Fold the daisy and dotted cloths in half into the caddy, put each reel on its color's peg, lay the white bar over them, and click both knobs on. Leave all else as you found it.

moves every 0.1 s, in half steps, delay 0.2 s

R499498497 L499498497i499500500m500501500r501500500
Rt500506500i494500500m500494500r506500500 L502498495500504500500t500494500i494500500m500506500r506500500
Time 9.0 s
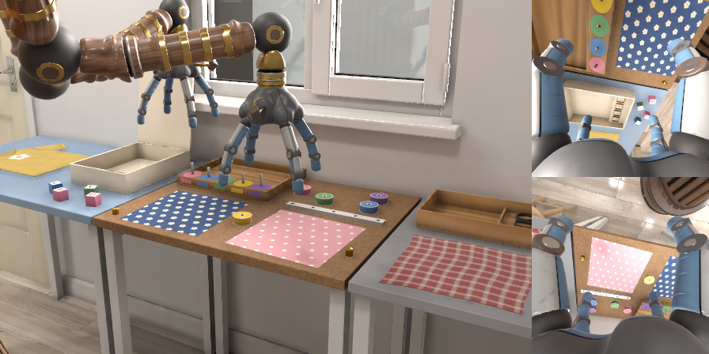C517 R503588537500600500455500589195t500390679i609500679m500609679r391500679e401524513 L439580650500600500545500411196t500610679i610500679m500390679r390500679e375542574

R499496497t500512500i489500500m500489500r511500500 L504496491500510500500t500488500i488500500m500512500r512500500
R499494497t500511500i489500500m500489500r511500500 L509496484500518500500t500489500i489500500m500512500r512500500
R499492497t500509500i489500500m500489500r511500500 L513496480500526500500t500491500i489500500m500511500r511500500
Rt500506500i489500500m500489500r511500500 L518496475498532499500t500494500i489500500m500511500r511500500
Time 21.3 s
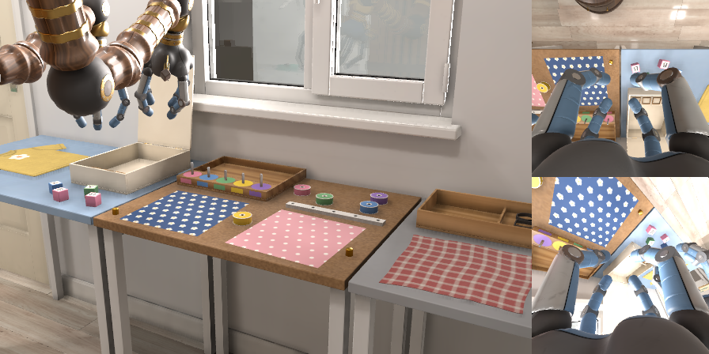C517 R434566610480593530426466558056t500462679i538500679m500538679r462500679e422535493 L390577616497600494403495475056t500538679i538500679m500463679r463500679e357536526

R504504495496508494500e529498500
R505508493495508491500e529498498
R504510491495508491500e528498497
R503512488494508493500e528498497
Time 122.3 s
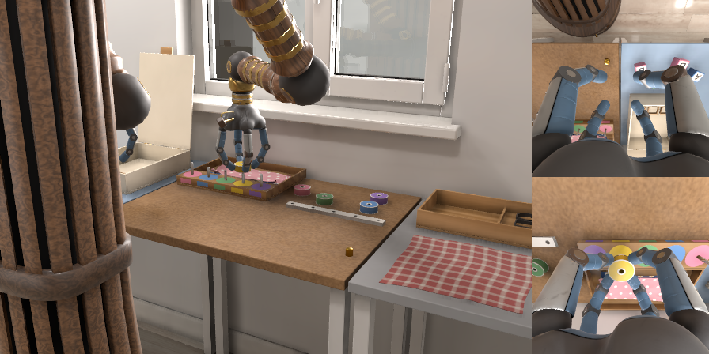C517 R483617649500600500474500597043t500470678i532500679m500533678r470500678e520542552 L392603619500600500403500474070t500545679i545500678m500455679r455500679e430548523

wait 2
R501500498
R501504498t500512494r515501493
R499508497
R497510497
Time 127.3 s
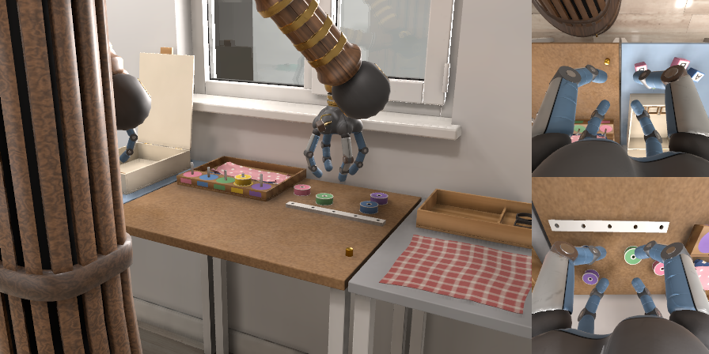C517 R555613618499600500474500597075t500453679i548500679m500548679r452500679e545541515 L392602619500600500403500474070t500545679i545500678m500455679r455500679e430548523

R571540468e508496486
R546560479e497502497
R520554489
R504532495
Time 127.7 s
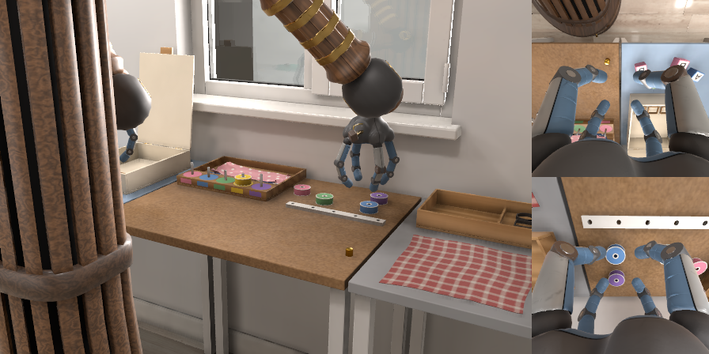C517 R569622612499600499475500597075t500453679i547500679m500548679r452500679e547540511 L392602619500600500403500474070t500545679i545500678m500455679r455500679e430548523

R496516498
R496508498
R498504499
hold
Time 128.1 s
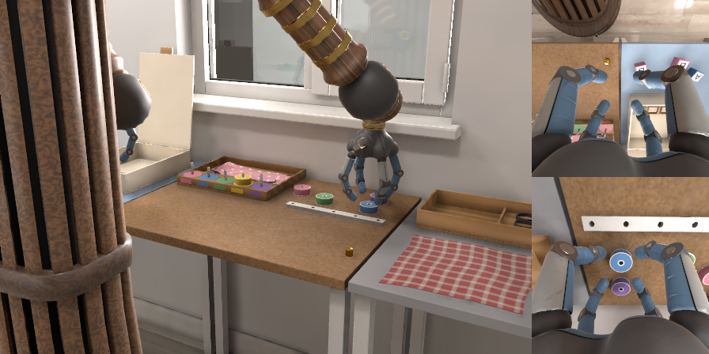C517 R570627611500600499475501597075t500453679i548500679m500548679r452500679e546541511 L392602619500600500403500474070t500545679i545500678m500455679r455500679e430548523

hold
hold
hold
R498506499t500502500i497500500m500497500r502500500
R498514499t500504500i495500500m500495500r504500500
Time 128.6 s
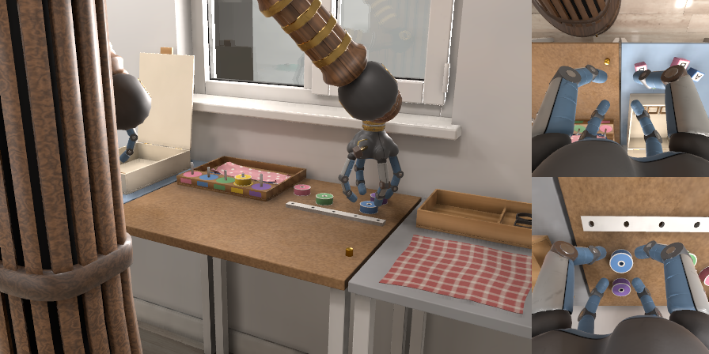C517 R570627611500600499475501597075t500453679i548500679m500548679r452500679e546541511 L392602619500600500403500474070t500545679i545500678m500455679r455500679e430548523

R496520498t500504500r504500500
R498524499t500504500i495500500m500495500r504500500
R497522501t500504500i495500500m500495500r504500500
R496514500t500504500i495500500m500495500r504500500
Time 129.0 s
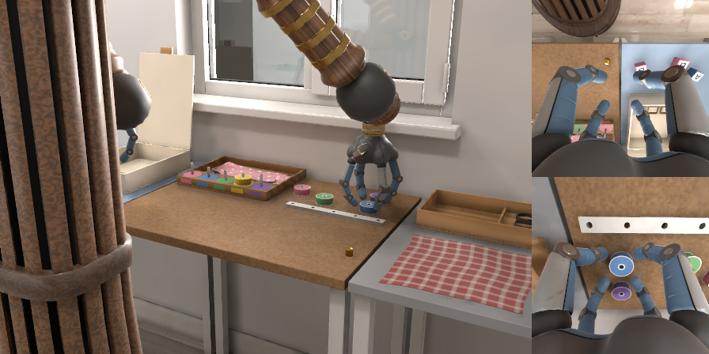C517 R570632611500600499475501597066t500457679i543500679m500543679r456500679e545542512 L392602619500600500403500474070t500545679i545500678m500455679r455500679e430548523

R496508498t500504500i495500500m500495500r504500500
Rt500504500i495500500m500495500r504500500
R498500499t500504500i495500500m500495500r504500500
Rt500504500i495500500m500495500r504500500
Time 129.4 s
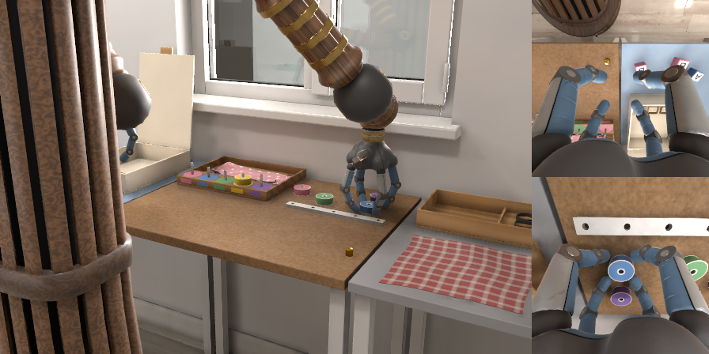C517 R570635611500600499475501597055t500462679i537500679m500537679r460500679e544543513 L392602619500600500403500474070t500545679i545500678m500455679r455500679e430548523

Rt500504500i495500500m500495500r504500500
Rt500504500i495500500m500495500r504500500
Rt500504500i498500500m500501500r504500500
Rt500499500i500500499r504500500
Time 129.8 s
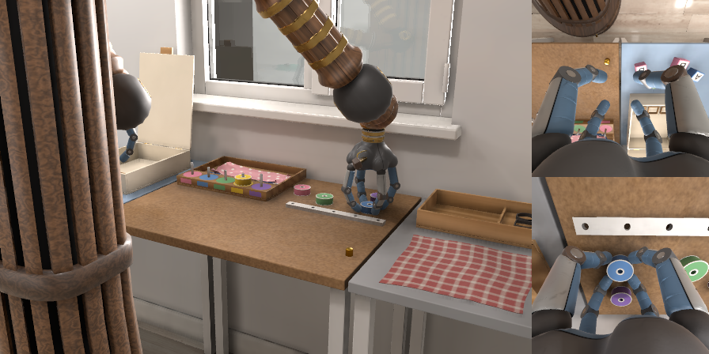C517 R570635611500600499475501597046t500467679i532500679m500532679r465500679e544543513 L392602619500600500403500474070t500545679i545500678m500455679r455500679e430548523

R498494499t500499500i500500499m500501499r505500500
R498480499t500504498i492500497m500491497r505500498
R498460499t500510496i485500494m500484494r512500494
R493434501t500514494i479500491m500480491r517500491e518486493
R482416507m501482492e521482496
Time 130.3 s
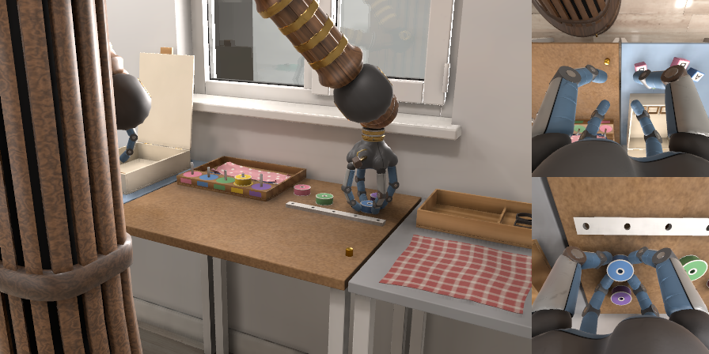C517 R570631611500600500475501597044t500468678i532500679m499531678r468500679e545542512 L392602619500600500403500474070t500545679i545500678m500455679r455500679e430548523

R457420518t500512495e511486509
R430438530e498494523
R412464540e487502534
R404486543e480506541
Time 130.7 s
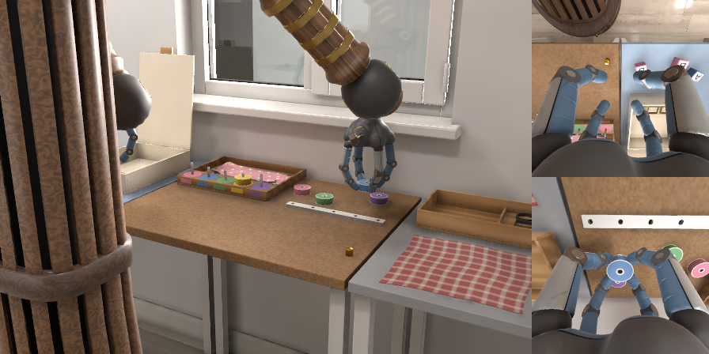C517 R562615615501600500475500597043t500468678i531500679m500531678r469500678e547540512 L392602619500600500403500474070t500545679i545500678m500455679r455500679e430548523

R401498541e476508544
R403500542e475508546
R403498542e474506548
R403498542e472502549
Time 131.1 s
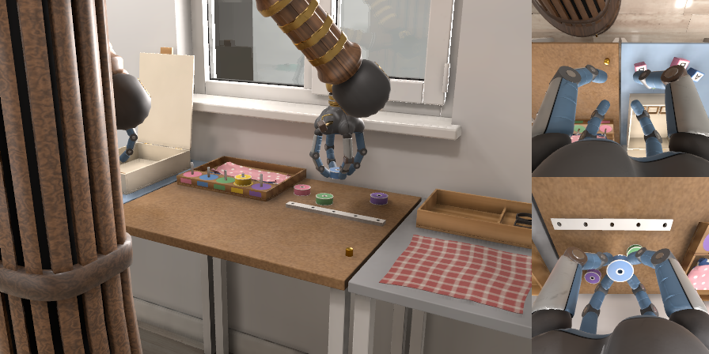C517 R544614624500600499475501597043t500468678i531500679m500531678r469500678e542542521 L392603619500600500403500474070t500545679i545500678m500455679r455500679e430548523

R403498542e469502550
R403498542m500482492r515499493e468500552
R403498542e468498553
R403498542e465496554
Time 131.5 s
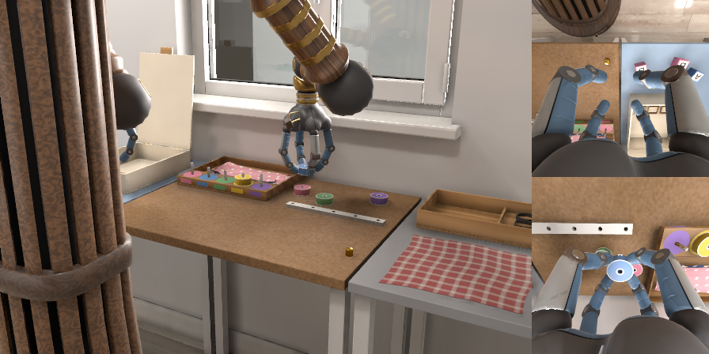C517 R523614633500600499475501597043t500468678i531500679m500531678r469500678e536543532 L392602619500600500403500474070t500545679i545500678m500455679r455500679e430548523

R403500542e464494556
R403498542e461492557
R404498543e459490558
R403498542e456486559
